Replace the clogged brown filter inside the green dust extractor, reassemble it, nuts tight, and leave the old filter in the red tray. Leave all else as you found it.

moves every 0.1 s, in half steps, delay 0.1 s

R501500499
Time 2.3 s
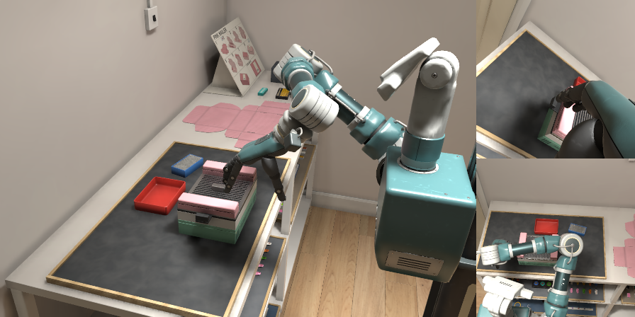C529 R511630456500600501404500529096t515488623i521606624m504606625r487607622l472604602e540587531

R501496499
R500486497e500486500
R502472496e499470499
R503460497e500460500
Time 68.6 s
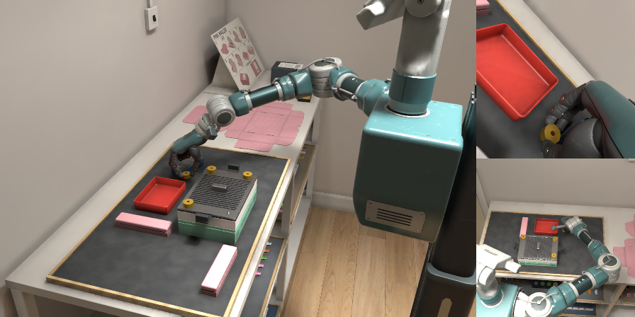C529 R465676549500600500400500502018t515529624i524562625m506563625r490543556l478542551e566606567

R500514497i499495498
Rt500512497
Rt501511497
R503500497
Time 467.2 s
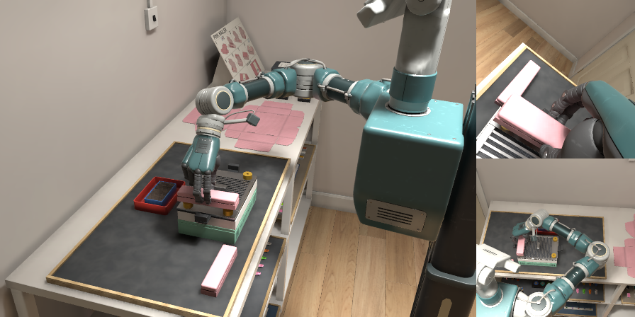C529 R485651484500600500474500404031t515524624i524570625m506570625r490543556l478542551e550603560

hold
hold
R499502499500502500500
R496506498500504500500
R499510499
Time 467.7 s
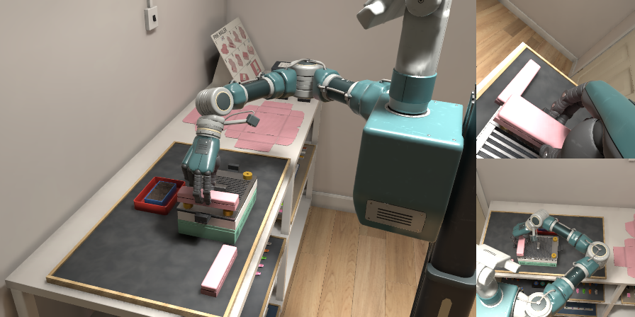C529 R484651484500600500473500404031t515524624i524570625m506570625r490543556l478542551e550603560

R500508497
R500506497
R500506497
R501506499
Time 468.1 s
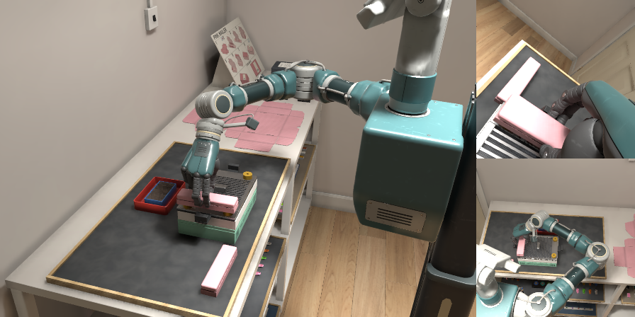C529 R484653484500600500472500404031t515524624i524570625m506570625r490543556l478542551e550604560

R501504499
hold
hold
hold
R502504496
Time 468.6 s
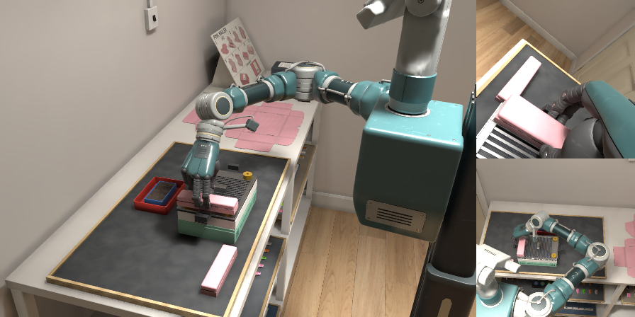C529 R484654484500600500472500404031t515524624i524570625m506570625r490543556l478542551e550604560

R502508496
R500510497t503522494i498489497m500489496
R500508497
hold
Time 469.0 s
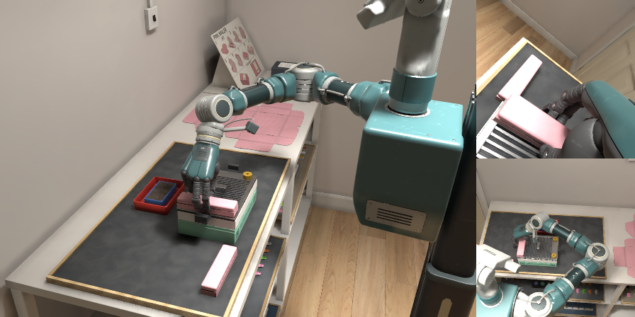C529 R484656484500600500472500404031t515524624i523570625m506570625r490543556l478542551e550605559

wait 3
R501500499t501511498i500494499m500495498
Rt499500500i500499500m500499500
Rt500499500i500501500m500501500
Rt500499500i500502500m500502500
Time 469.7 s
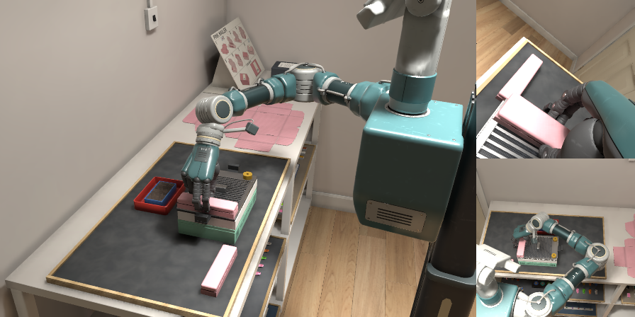C529 R484656484500600500472500404033t515522624i523570625m506570625r490543556l478542551e550606559

Rt500499500i500503500m500502500
Rt500498500i500503500m500503500
Rt500495500i500505500m500505500r500498504l500499503
hold
Rm500503500r500498507l501498506
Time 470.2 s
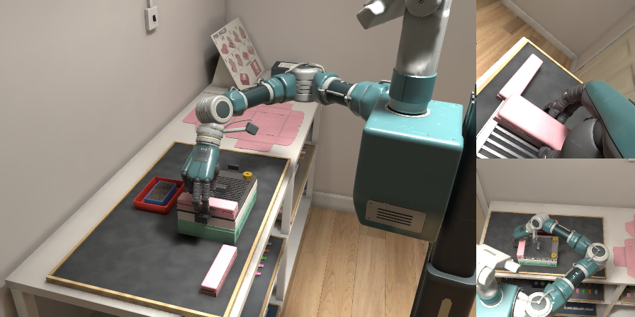C529 R484656484500600500472500404042t515519624i523575625m506575625r490542558l478541552e550606559

Rl500499503
R500492497r500500503
R500482497r500500502l500500502
R502472496500502500500t500499500i500501500m500501500r500500502
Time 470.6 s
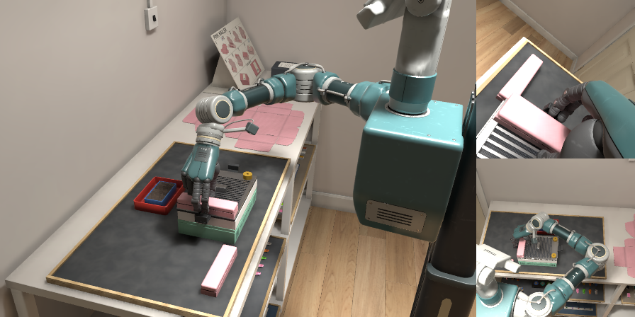C529 R484655484500600500472500404045t515517624i523577625m506577625r490541563l478540556e550605559

R503464494500504500500r500500502
R506464486500516500500m500501500r500500502l500500502
R508470473500534500500e504464504
R510478461501550501500e503460503
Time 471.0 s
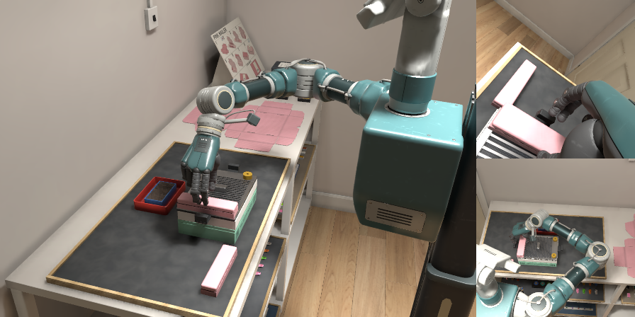C529 R485649483500600499467499406047t515516624i523578625m506578625r490541565l478540558e551602560

R513486452501560501500l501499501
R514496448500566500500
R516508447500568500500e469494479
R513518447500570500500e454514469
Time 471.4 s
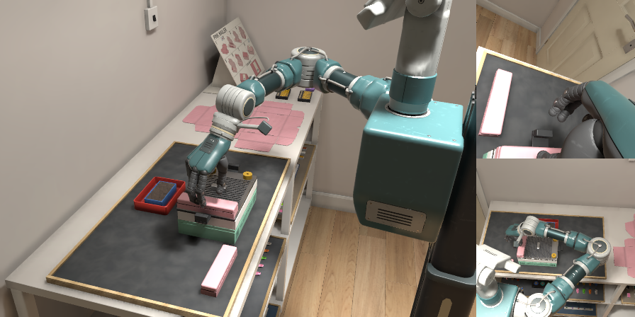C529 R487646473500600500426500432047t515516624i523578625m506578625r490541566l479539560e547594558

R511536445500572500500e438530454
R513552444499574501500
R514560442499574501500e422546420
R514560445500572500500
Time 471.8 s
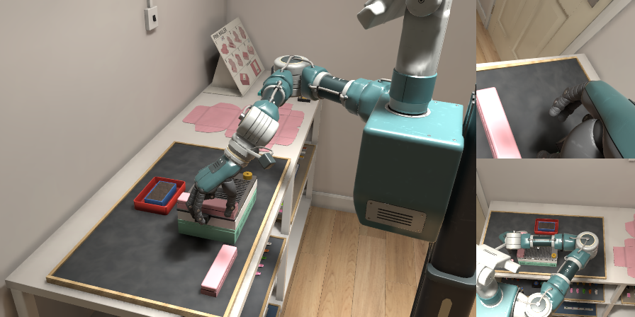C529 R490653463500600500404500473047t515516624i523578625m506578625r490541566l479539560e537600549

R513554452500564500500
R512546461500552500500
R509540472501536501500
R506532480501524501500
